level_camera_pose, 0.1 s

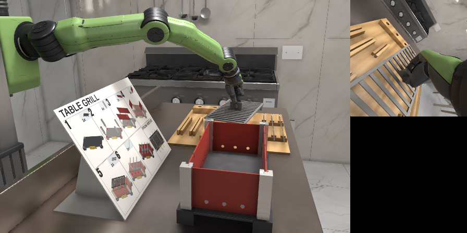R 239 326 1187, 26 96 -6, 25 0 97, 6, tips 19 35 124, 23 58 125, 5 54 124, -10 40 59. Base. Camera 1318, -1 30 95, 100 2 0
R560582547526596494525500597006t500500500i500500500m500500500r500500500 B500500500

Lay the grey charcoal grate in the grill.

R560574547526596494525500597000t501527488i498486494m500488494
